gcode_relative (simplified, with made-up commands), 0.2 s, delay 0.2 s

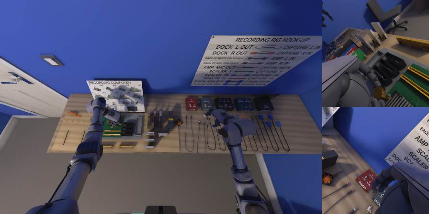R 432 -331 246, 0 0 -100, 96 26 0, 62, tips 15 8 124, 24 85 125, 5 85 125, -11 40 66, -27 38 59. L 469 347 85, 0 0 -100, 26 96 0, 12, tips 15 -28 124, 22 -66 125, 5 -43 64, -12 -41 57, -27 -39 52. Base. Head 0 66. Camera 220 0 926, 41 0 -91, 0 -100 0

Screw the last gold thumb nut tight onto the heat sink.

T1 G91 G1 X0.0 Y0.0 Z0.0 A0.0 B0.0 C0.0 S61.9
T2 G91 G1 X-0.1 Y1.7 Z-0.5 A0.2 B0.5 C21.8 S15.2
T2 M100 (middle) 0.0 0.0 3.9
T2 M100 (ring) 0.0 1.4 3.3
T2 M100 (little) -0.3 0.8 2.2
